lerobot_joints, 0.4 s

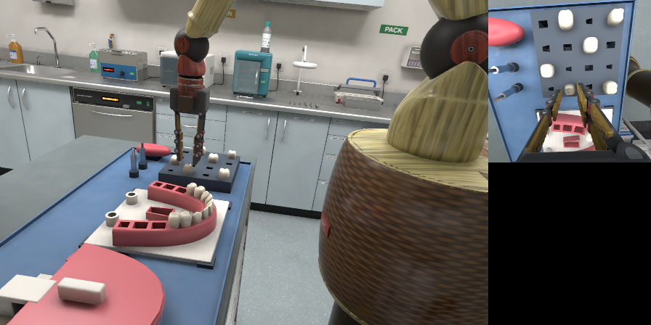R joints 23 21 38 90 1 31 -107, 534 -215 94, 0 1 -100, -99 12 0, 33. Torso joints 348. Base. Camera 415 565 404, -4 -92 -38, -100 0 10
{"j1.pos": 23.3, "j2.pos": 21.3, "j3.pos": 37.8, "j4.pos": 89.8, "j5.pos": 0.7, "j6.pos": 30.9, "j7.pos": -106.8, "grip.pos": 25, "t1.pos": 348.4, "forward.pos": 0.0, "left.pos": 0.0, "turn_left.pos": 0.0}

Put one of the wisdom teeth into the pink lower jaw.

{"j1.pos": 23.3, "j2.pos": 21.4, "j3.pos": 38.1, "j4.pos": 89.9, "j5.pos": 0.4, "j6.pos": 30.2, "j7.pos": -106.9, "grip.pos": 25, "t1.pos": 348.4, "forward.pos": 0.0, "left.pos": 0.0, "turn_left.pos": 0.0}
